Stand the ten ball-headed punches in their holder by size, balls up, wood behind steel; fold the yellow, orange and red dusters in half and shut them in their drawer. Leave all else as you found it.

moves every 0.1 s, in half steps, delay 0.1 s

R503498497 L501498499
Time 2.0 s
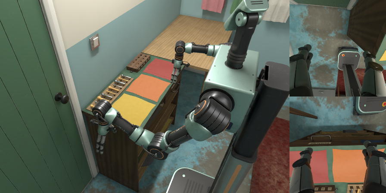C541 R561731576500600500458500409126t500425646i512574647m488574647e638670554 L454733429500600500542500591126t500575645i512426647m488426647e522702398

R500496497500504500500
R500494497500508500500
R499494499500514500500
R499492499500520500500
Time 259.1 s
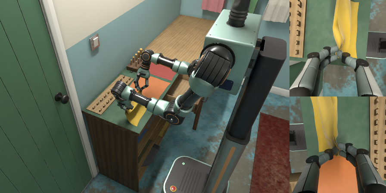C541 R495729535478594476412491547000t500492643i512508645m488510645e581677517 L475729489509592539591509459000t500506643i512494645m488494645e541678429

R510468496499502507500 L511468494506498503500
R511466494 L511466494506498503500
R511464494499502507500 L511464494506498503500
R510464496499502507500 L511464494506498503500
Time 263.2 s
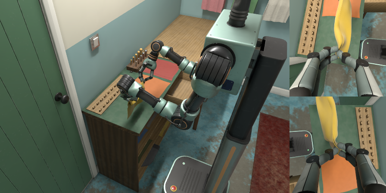C541 R501709534464590474416481551000t500494643i512507645m488508645e590680514 L482709487502586550592518465000t500506643i512494645m488494645e550681425

B488468499
B485460499
B483453499
B480446499
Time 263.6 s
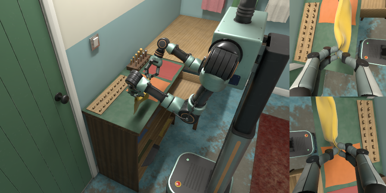C541 R512709544464589474416481551000t500494643i512507645m488508645e600680523 L493709498502586550592518465000t500506643i512494645m488494645e559681434

B478442499
B477438499
B475434499
B474431499
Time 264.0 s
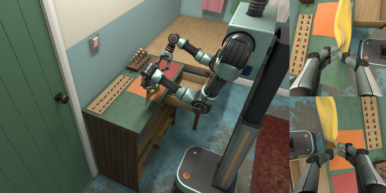C541 R531709562464589474416481551000t500494643i512507645m488508645e618680540 L512709516502586550592518465000t500506643i512494645m488494645e577681451

B474430499
B474429499
B474431499
R500498497 B474432499
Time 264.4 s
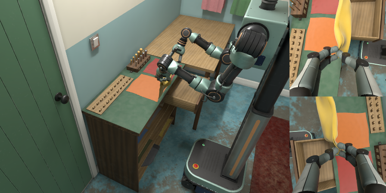C541 R554709583464589474416481552000t500494643i512507645m488508645e640680561 L535709537502586550592518464000t500506643i512494645m488494645e599681472

B476437499
B478441499
B479445499
B481451499
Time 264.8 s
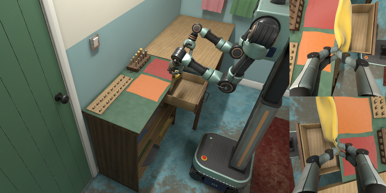C541 R575709602463589474417481552000t500494643i512507645m488508645e661680580 L555709556502587550591518464000t500506643i512494645m488494645e620681491

B485459499
B488465499
B490473500
B493482500
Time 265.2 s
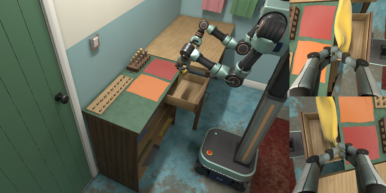C541 R588709615463589474417481552000t500494643i512507645m488508645e675680593 L568709569502587550591518464000t500506643i512494645m488494645e634681504

B496491500
hold
hold
hold
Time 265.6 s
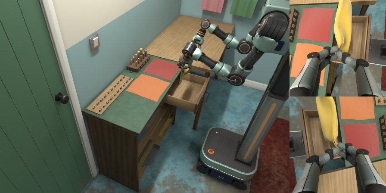C541 R591709617463589474417481552000t500494643i512507645m488508645e679680596 L571709571502587550591518464000t500506643i512494645m488494645e638681508

hold
hold
hold
hold
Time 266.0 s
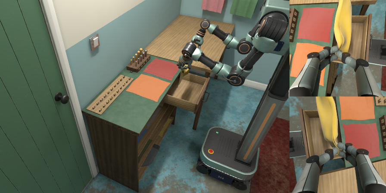C541 R591709617464589474417481552000t500494643i512507645m488508645e679680596 L571709571503586550591518464000t500506643i512494645m488494645e638681508

hold
hold
R501500499 L501500499
R503512500e499512501 L503512500e497514500
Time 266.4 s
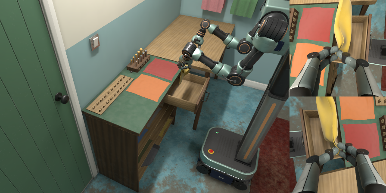C541 R591709617464589474417481552000t500494643i512507645m488508645e680680596 L571709571503586550591518464000t500506643i512494645m488494645e638681508

R503528500e499530501 L503528500e497530500
R501542499e499542501 L501542499e497544500
R501540499e497544500 L501540499e497544500
R501532499e497538500 L501532499e497538500
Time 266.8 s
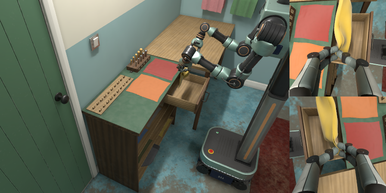C541 R591716617464589474417481552000t500494643i512507645m488508645e680685596 L571716571503586550591518464000t500506643i512494645m488494645e638686508

R501516499 L501516499
hold
hold
hold
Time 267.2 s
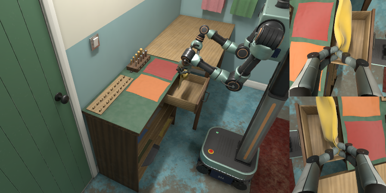C541 R591719617463589474417481552000t500494643i512507645m488508645e679690596 L571719571503586550591518464000t500506643i512494645m488494645e638691508

hold
L503498500
hold
hold
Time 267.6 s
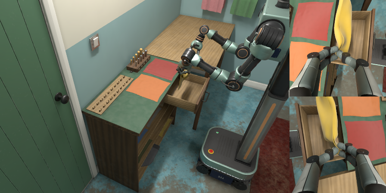C541 R591719616464589474417481552000t500494643i512507645m488508645e680690596 L571719571503586550591518464000t500506643i512494645m488494645e638691508

L501498499
hold
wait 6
R507498496 L507500496
R514500494500498500500 L513502493500498497500
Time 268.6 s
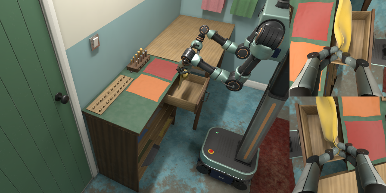C541 R591719617464589474417481552000t500494643i512507645m488508645e680690596 L571719571503586550591518464000t500506643i512494645m488494645e638691508

R520502491 L520504491
R525504489497498500500 L524506490
R531508486 L531508486501500499500
R537512483499498499500 L534512483503502497500
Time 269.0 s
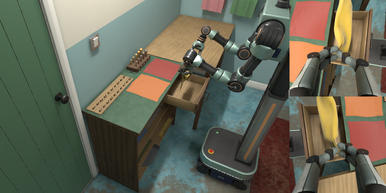C541 R594720615464589473416481551000t500494643i512507645m488508645e682691595 L574720569503586550592517465000t500506643i512494645m488494645e641692506

R537512483499498499500 L535514481
R534514483497498497500 L534516483500502497500
R534516483 L532516484
R532516484497500497500 L531518486500502497500
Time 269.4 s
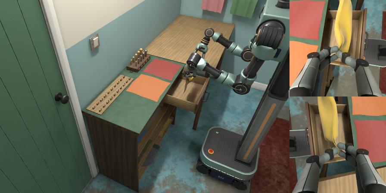C541 R602723611465589471415484550000t500494643i512507645m488508645e689692592 L581724565506586551592516464000t500506643i512494645m488494645e647693503

R532518484497498497500 L531520486501502496500
R532520484499498496500 L531520486
R531520486 L531520486500500497500
R530520484500498497500 L531522486499502496500
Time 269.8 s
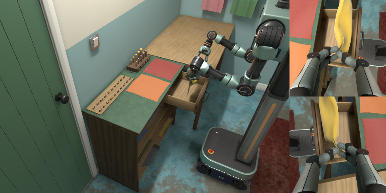C541 R608727608468590469414486550000t500494643i512507645m488508645e694693589 L587728562508585551592514463000t500506643i512494645m488494645e653694499

R531524486499498496500 L530526484
R531526486 L530528484497502497500
R530528487499498499500 L528528486
R527530487499498499500 L525528489497502497500
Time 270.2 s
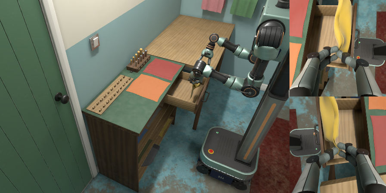C541 R614732605470590468414488549000t500494643i512507645m488508645e699693585 L593733559510586550592511462000t500506643i512494645m488494645e658694497

R523532489499498496500 L521532490496502499500
R518532490 L514532494496502499500
R511534494501498496500 L510536496
R508538497 L507538496496502499500
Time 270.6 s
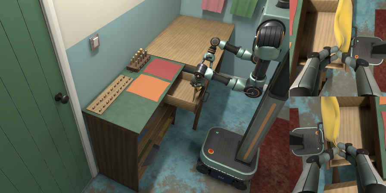C541 R618739603472590467413490548000t500494643i512507645m488508645e704693584 L597740558512587548591509460000t500506643i512494645m488494645e661693496

R506538497501500496500 L506538497
R504538499503500497500 L503536500
R496534501503500497500 L494534503497500500500
R487532504503498497500 L484530507494502500500
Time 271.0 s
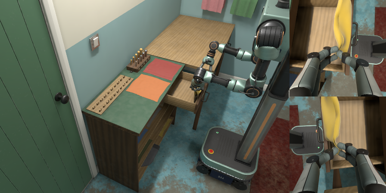C541 R619747603475591469412492547000t500494643i512507645m488508645e704693583 L598748557513588546591508459000t500506643i512494645m488494645e661693495

R479530510504498496500 L477528511494502500500
R473528513504500496500 L473526513494500500500
R473528513503500497500 L473526513494500503500
R475526511503500497500 L475526511494500503500
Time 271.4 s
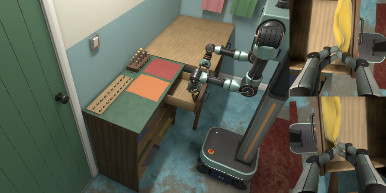C541 R614754605478593470412494547000t500494643i512507645m488508645e699693586 L592755560514590542591506459000t500506643i512494645m488494645e656694498

R477526511503500497500 L477526511496500501500
R476526510503500497500 L476526510494500500500
R477526511503498497500 L476526510494502500500
R473526513504498496500 L476526513494502500500
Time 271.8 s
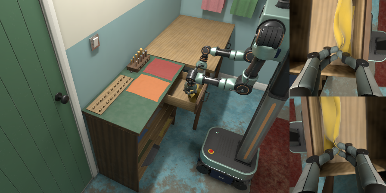C541 R609760607480594472412495546000t500494643i512507645m488508645e693693589 L587760562513591539591505458000t500506643i512494645m488494645e650693502

R473526513504500496500 L476526513496500501500
R475526511506500497500 L476524513496500501500
R476524510506500497500 L476524510493500501500
R475524511506500497500 L475524511493500501500
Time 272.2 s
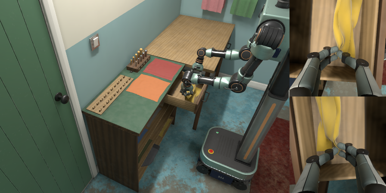C541 R604765610483595474411496546000t500494643i512507645m488508645e685692593 L583765565513592536590504457000t500506643i512494645m488494645e642692505

R473524513506500497500 L476524513494500503500
R473524513506500494500 L473524513494502503500
R472522511508500494500 L472524514493502501500
R472522511508500494500 L472522514493500501500
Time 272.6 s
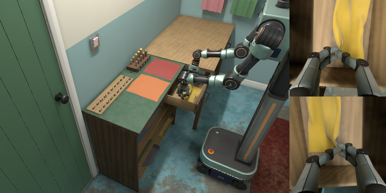C541 R598771613487597478411498545000t500494643i512507645m488508645e677689597 L577772568513594531590502456000t500506643i512494645m488494645e634690510

R475526511511498494500 L476522513490500504500
R476526510514500494500 L479524513487500507500
R483522506516500493500 L485524510484500507500
R486518503517500491500 L489520506484500507500
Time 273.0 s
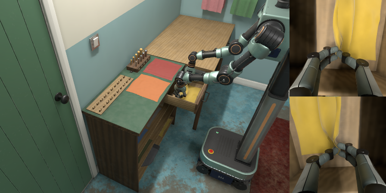C541 R593777616491599486411498545000t500494643i512507645m488508645e667685600 L571777570510597524590502456000t500506643i512494645m488494645e626686515

R492516503517500491500 L493516504484500507500
R496512501517500494500 L497510503487500507500
R499504499 L501504501492500506500
R501498499504500499500 Lm500508497
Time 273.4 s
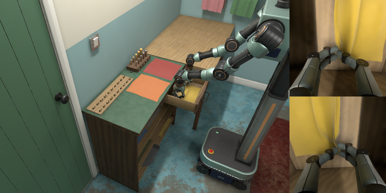C541 R591781616497600497410498545000t500494643i512507645m488508645e658679601 L570781571505599514590501456000t500506643i512494645m488494645e621681521

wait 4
L501498499
hold
hold
R500498500500500503500 L499498499501500501500
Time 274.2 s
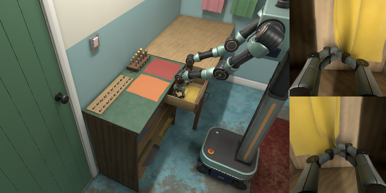C541 R591780616497600498410498545000t500494643i512507645m488508645e658679601 L570781571505599513590502456000t500506643i512494645m488494645e621681522

R497498500 L496498501
R494498503501500504500 L494498503503500503500
R492498506501500507500 L490498504504498504500
R492498506501500507500 L490498504506498506500
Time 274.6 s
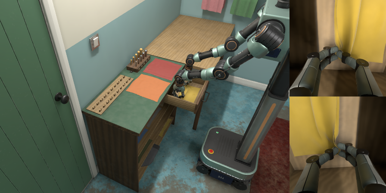C541 R590780617495600498411496545000t500494643i512507645m488508645e657679601 L569781572503599514590503456000t500506643i512494645m488494645e620681522

R490498504500500508500 L490498504506498506500
R492496503500500508500 L493498504506500506500
R494498503 L494498503504500504500
R497498503500500506500 L496498501506500503500
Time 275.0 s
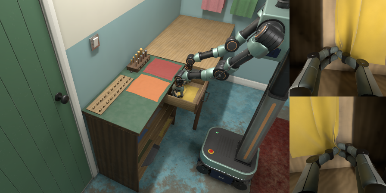C541 R587781618489599498411491545000t500494643i512507645m488508645e658679601 L566781573500598518590508457000t500506643i512494645m488494645e620681521

R499498501499500504500
R504500499497500503500 L501498499503500500500
R506498497496500501500 L506498497503500500500
R510498496496500501500 L508500494
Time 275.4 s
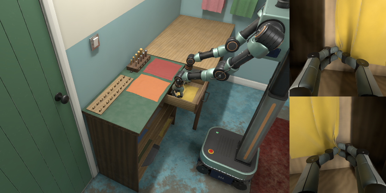C541 R587781618487599497411490545000t500494643i512507645m488508645e659680601 L566781573499598520590510457000t500506643i512494645m488494645e621682520

R514498494496500501500 L511500494503500497500
R516500493496500501500 L513500493
R514500494494500500500 L514500491503500497500
R513502496 L513502493
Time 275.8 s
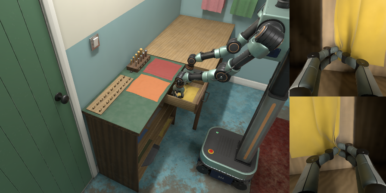C541 R589781617486599494411490545000t500494643i512507645m488508645e663682600 L568781572500598522590509457000t500506643i512494645m488494645e623683519

R510504496499500499500 L510502496500500497500
R507506496501500496500 L508504497497500497500t500489495
R507506496 L507504496
R506506497504500496500 L506506497497500500500
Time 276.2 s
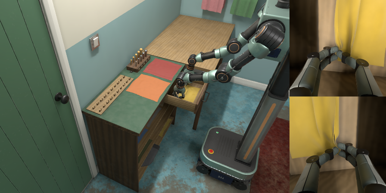C541 R590781617488599493411492545000t500494643i512507645m488508645e663682601 L569782572502598522590508457000t500506643i512494645m488494645e623684518

R506508497 L506506497
R506506497503500497500
L506504497499502499500
hold
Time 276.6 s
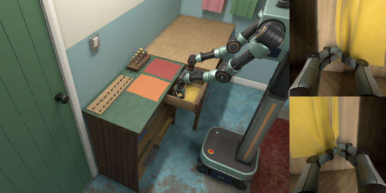C541 R590782616489599495411493545000t500494642i512507645m488508645e661681601 L569782571501598521590508457000t500505643i512494645m488494645e623684519

L504504499499500499500
hold
hold
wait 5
R506502500499500501500 L503502497501500499500
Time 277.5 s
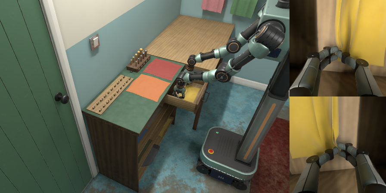C541 R590782616490599495411493545000t500494642i512507645m488508645e661681600 L569782571502598520590507457000t500505643i512494645m488494645e623683519

R506498500497500503500t500505498i500494498m500494498 L503498497504500499500t500493497i500506498m500505498
R506498500496500504500t500497501i500502500m500501500 L503498497507500499500t500503500i500498500m500497500
R507498499494500506500t500491502i500507501m500506501 L506500497508500500500t500508502i500494501m500493502
R510498499493500507500t500487503i500510502m500509502 L507498496507500501500t500513502i500489501m500489502
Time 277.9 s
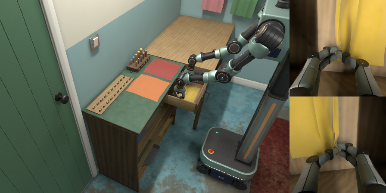C541 R591781617487599493411492545000t500493643i512508645m488509645e663683600 L569782571503597523590508457000t500507643i512492645m488493645e624684518

R511498497494500509500t500488503i500507501m500507501 L508498494507498501500i500493501m500492502
R511500497496500507500t500487503i500506501m500506501 L508498494509498503500t500513502i500493501m500490501
R511502497496500507500t500488502i500504500m500504500 L508498494510498501500t500511501m500495500
R510502496494500509500t500487502i500504500m500504500 L508500494507500501500t500512501i500495500m500496500
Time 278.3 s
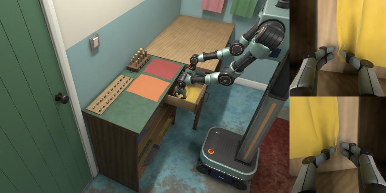C541 R592781616482598490412489546018t500482645i512517647m488518647e668685599 L571781571501596528590511459019t500519645i512483647m488482647e627686515

R513502496494502509500t500488501i500504500m500504500 L508500494507500501500t500511501i500495500m500497500
R513502496496502507500t500489501 L510500496507498501500t500509501
R513504496496500507500t500489501i500504500m500503500 L511500494507498501500t500508501i500496500m500497500
R510504496499500507500 L508502494506498503500
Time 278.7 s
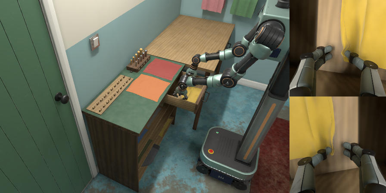C541 R593780616477596487413486547031t500474645i512522647m488522647e673688598 L572781570500594533591514460032t500527645i512478647m488478647e630688512

R513504496500502506500t500492501i500503500m500503500 L508502494504498504500t500506501i500497500m500497500
R511504494 L508502494503498503500t500504501
R510504496501500501500t500494502m500502500 L508502494503500503500t500504501m500498500
R508504497503500503500i500501500 L507502496503500503500
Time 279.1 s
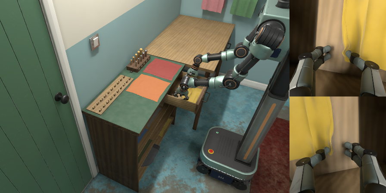C541 R595780615474596486414483548037t500471645i512525647m488525647e676689597 L573781569498593536591516462037t500529645i512475647m488475647e634690510

Rt500495502 Lt500503501
Rt500496502
R506506497 Lt500502501
Rt500497501
Lt500502501
